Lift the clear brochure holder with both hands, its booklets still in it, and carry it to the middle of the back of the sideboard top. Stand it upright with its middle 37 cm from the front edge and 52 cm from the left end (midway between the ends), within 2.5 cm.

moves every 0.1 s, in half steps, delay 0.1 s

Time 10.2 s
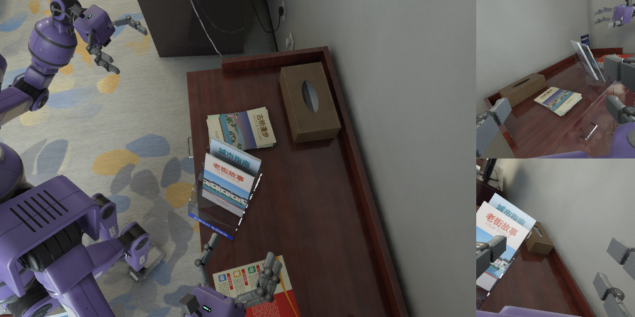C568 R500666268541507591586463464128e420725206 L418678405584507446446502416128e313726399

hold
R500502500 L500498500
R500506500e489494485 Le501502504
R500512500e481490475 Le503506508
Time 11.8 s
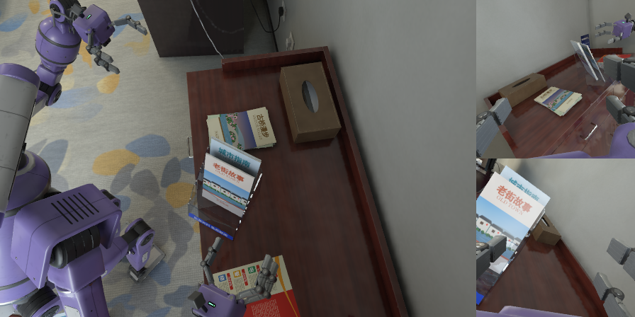C568 R501687268541507591586463464128e409733196 L417678405584507446446502416128e317737411

R500534500e492520494 Le509516520
R500532500e492518496 Le508514518
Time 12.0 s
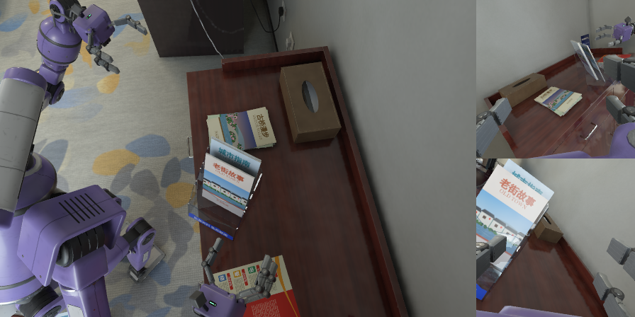C568 R501692268541507591586463464128e408736196 L417678405584507446446502416128e318738413

R499526498e492514496 L500502500e507512515
R499520498e494508496 Le506512513
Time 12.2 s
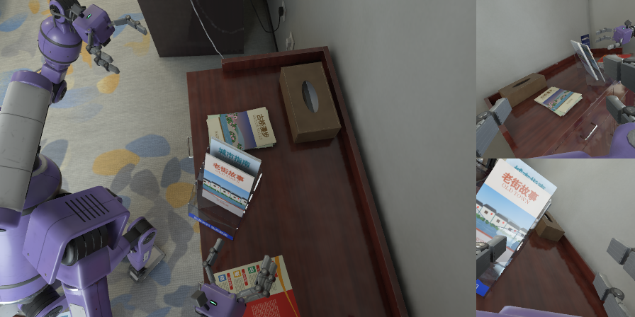C568 R501695268541507591586463464128e407738196 L417678405584507446446502416128e319740415

R500516500e494504496
R498510501e494498496
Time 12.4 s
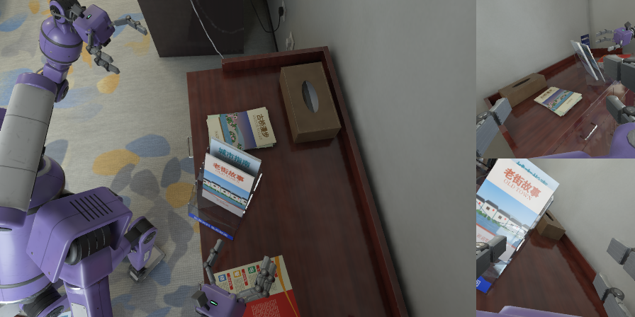C568 R501697268541507591586463464128e406739195 L417678405584507446446502416128e320741417

Re494494496
hold
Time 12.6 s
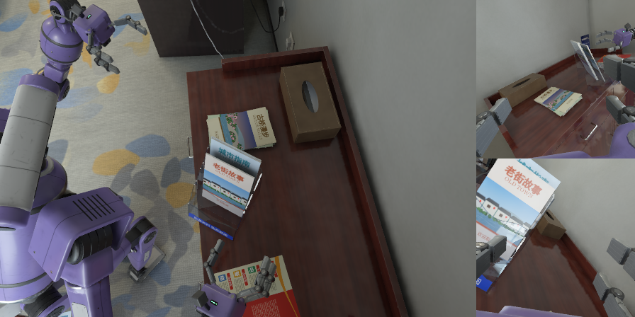C568 R501698268541507591586463464128e406739195 L417678405584507446446502416128e320741418

hold
hold
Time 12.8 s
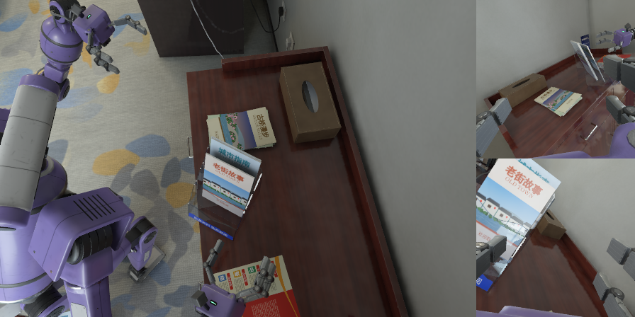C568 R500698268541507591586463464128e405738194 L417678405584507446446502416128e320741418

R506502506496498506460 L517510488495496504460
R513500514492496513460 L537516471491490510460
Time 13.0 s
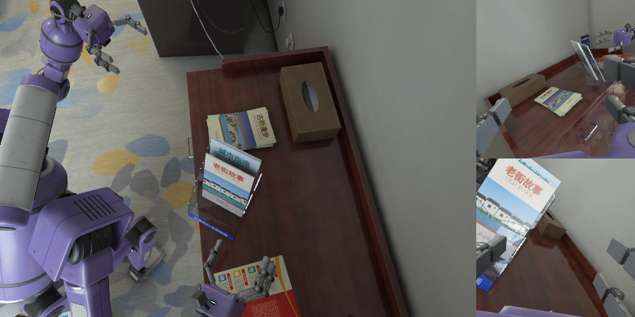C568 R500698268541507591586464464128e405738194 L418678405584507447446502416128e320742417

R521500525487496519460 L555524450486484515460
R527498529483496525500 L567532437483480518460
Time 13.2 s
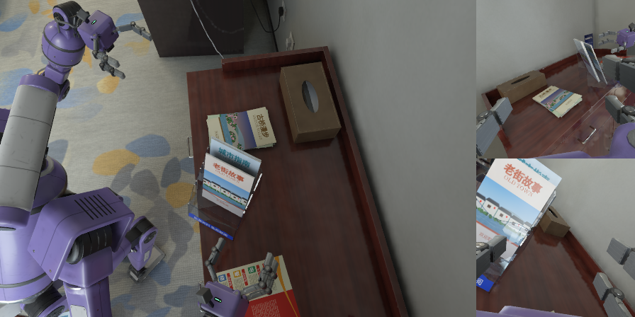C568 R502698270539513591589468467128e408734192 L423680401586509450450495413122e320742417

R529494530482496527500 L574536431481478519460e515492506
R531494530482496527460 L571536428479476520460e530490509
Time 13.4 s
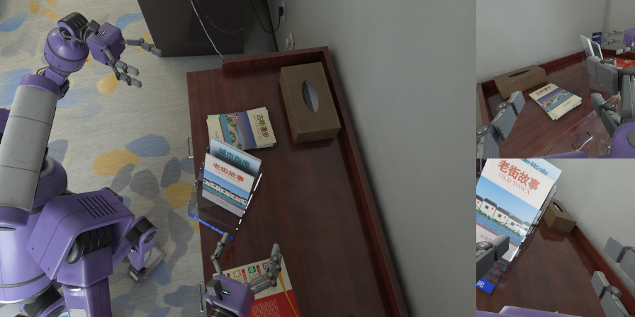C568 R505698273535523591592475470117e413725189 L431684394589512456458486410088e320741418

R531494530481496525460 L567534424479476520460e546488510
R531494530481496525460 L564536421479478520460e567492505
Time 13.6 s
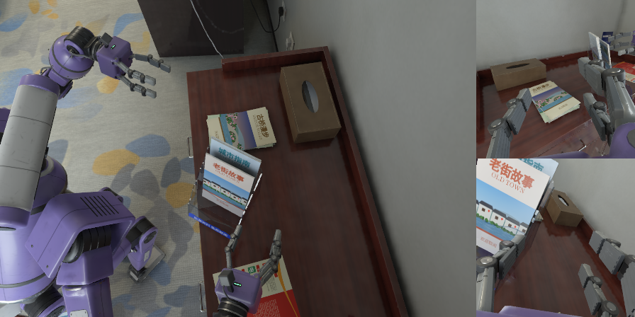C568 R509697277531533589595483474088e420715187 L438688386592516464468476408067e323740419

R531494530482496527460 L564534419481478519460e590498497
R531496530482496527460 L561536418481478519463
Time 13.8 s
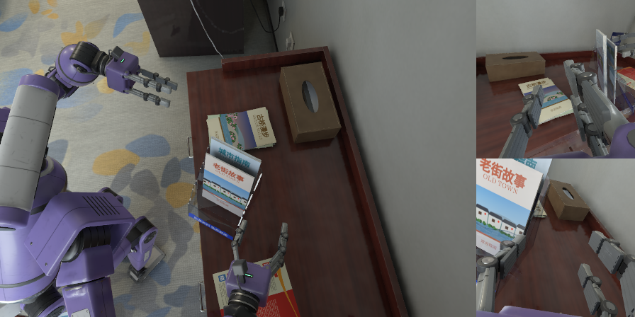C568 R512697280525542587597491477083e427705187 L445692377593521470477467408029e330739419

R529498530481496525460 L556534416479478520500
R527502531483496525460 L550534411479476520500
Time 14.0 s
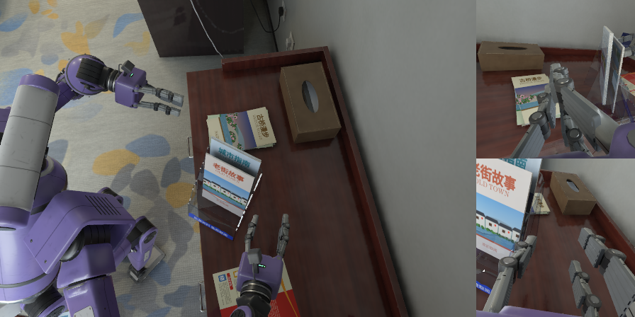C568 R516696283519550585598500479048e435696189 L451696368594525476488459409000e341739418

R524508534484496527462 L543534407480476522500
R522514533482496527500 L538534405480478522500
